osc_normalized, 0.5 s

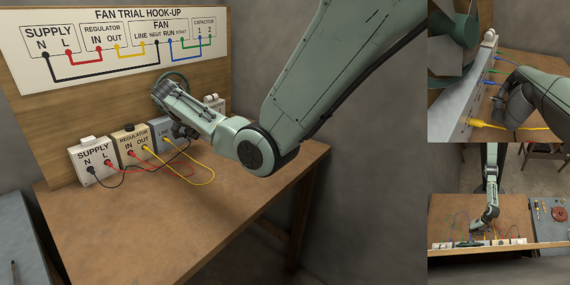R 714 3 60, 43 14 -89, 5 -99 -14, 0, tips 23 43 128, 24 68 131, 8 54 76, -14 52 68. Base. Camera -18 317 465, 75 -46 -48, -54 -84 -4

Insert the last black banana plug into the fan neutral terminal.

[0.095, 0.024, -0.072, -0.001, 0.024, 0.036, 0.99, 0.000, 0.000, 0.000, 0.000, 0.000, 0.000, 0.000, 0.000, 0.000, 0.000, 0.000, 0.000, 0.000, 0.000, 0.000]
